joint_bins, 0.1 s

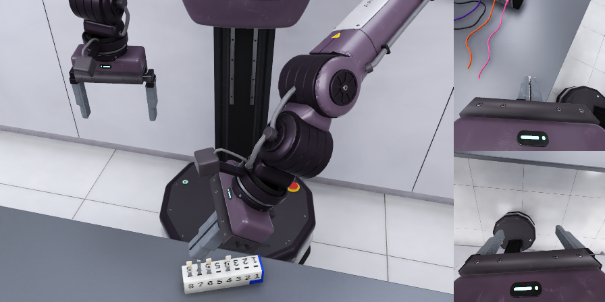R joints 127 53 -120 127 -78 18 160, 388 -215 909, 0 0 -100, 0 -100 0, 110. L joints 104 11 -123 63 -29 34 86, 652 -47 877, 13 -56 -82, -97 -22 0, 2. Torso joints 629. Camera 1034 7 1396, -75 -3 -66, -5 100 1

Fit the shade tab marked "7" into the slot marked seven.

128 128 128 128 128 128 128 255 127 128 128 127 128 128 128 0 128
